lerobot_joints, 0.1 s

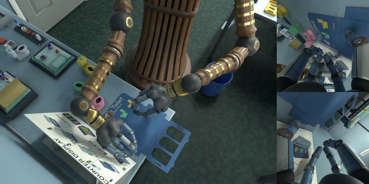R joints -18 56 39 39 23 -81 -86, 935 52 104, 22 79 -58, 16 55 82, 104, tips 0 -109 179, 15 0 179, 0 15 179, -15 0 179. L joints 51 41 -81 99 66 -54 -30, 744 14 101, 36 -72 -60, -27 53 -80, 97, tips 0 102 181, 15 0 179, 0 -15 179, -15 0 179. Torso joints 368. Camera 1127 120 1007, -46 -12 -88, -29 96 2
{"right_j1.pos": -17.6, "right_j2.pos": 55.6, "right_j3.pos": 39.3, "right_j4.pos": 39.3, "right_j5.pos": 23.3, "right_j6.pos": -80.8, "right_j7.pos": -85.9, "right_grip.pos": 53, "right_thumb_x.pos": 0.0, "right_thumb_y.pos": -108.7, "right_thumb_z.pos": 179.2, "right_index_x.pos": 15.0, "right_index_y.pos": 0.0, "right_index_z.pos": 178.8, "right_middle_x.pos": 0.0, "right_middle_y.pos": 14.9, "right_middle_z.pos": 178.7, "right_ring_x.pos": -15.0, "right_ring_y.pos": 0.0, "right_ring_z.pos": 178.8, "left_j1.pos": 51.1, "left_j2.pos": 41.1, "left_j3.pos": -81.2, "left_j4.pos": 99.0, "left_j5.pos": 66.2, "left_j6.pos": -54.4, "left_j7.pos": -30.2, "left_grip.pos": 50, "left_thumb_x.pos": 0.0, "left_thumb_y.pos": 102.2, "left_thumb_z.pos": 181.2, "left_index_x.pos": 14.9, "left_index_y.pos": 0.0, "left_index_z.pos": 179.3, "left_middle_x.pos": 0.0, "left_middle_y.pos": -14.5, "left_middle_z.pos": 179.2, "left_ring_x.pos": -14.5, "left_ring_y.pos": 0.0, "left_ring_z.pos": 179.2, "t1.pos": 368.0}

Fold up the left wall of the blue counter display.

{"right_j1.pos": -19.2, "right_j2.pos": 53.8, "right_j3.pos": 39.5, "right_j4.pos": 43.2, "right_j5.pos": 23.8, "right_j6.pos": -82.3, "right_j7.pos": -84.9, "right_grip.pos": 54, "right_thumb_x.pos": 0.0, "right_thumb_y.pos": -109.6, "right_thumb_z.pos": 178.9, "right_index_x.pos": 14.7, "right_index_y.pos": 0.0, "right_index_z.pos": 178.6, "right_middle_x.pos": 0.0, "right_middle_y.pos": 14.6, "right_middle_z.pos": 178.6, "right_ring_x.pos": -14.7, "right_ring_y.pos": 0.0, "right_ring_z.pos": 178.6, "left_j1.pos": 51.5, "left_j2.pos": 40.0, "left_j3.pos": -81.4, "left_j4.pos": 98.3, "left_j5.pos": 67.4, "left_j6.pos": -52.9, "left_j7.pos": -32.8, "left_grip.pos": 54, "left_thumb_x.pos": 0.0, "left_thumb_y.pos": 109.8, "left_thumb_z.pos": 178.8, "left_index_x.pos": 15.3, "left_index_y.pos": 0.0, "left_index_z.pos": 179.4, "left_middle_x.pos": 0.0, "left_middle_y.pos": -14.6, "left_middle_z.pos": 179.3, "left_ring_x.pos": -14.6, "left_ring_y.pos": 0.0, "left_ring_z.pos": 179.3, "t1.pos": 367.4}
